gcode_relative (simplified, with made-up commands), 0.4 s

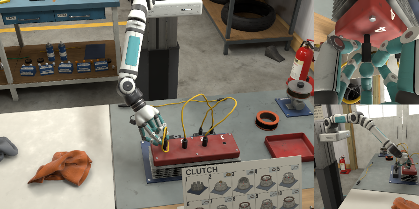R 833 -93 168, 53 50 -68, -3 82 58, 30, tips 0 -31 147, 26 -8 108, 10 14 152, 12 -17 93, -16 -6 153. Base. Camera 1893 -261 1164, -79 11 -61, 14 99 0

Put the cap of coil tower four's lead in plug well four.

G91 G1 X-0.8 Y-0.8 Z-3.9 A0.0 B0.0 C0.0 S14.9
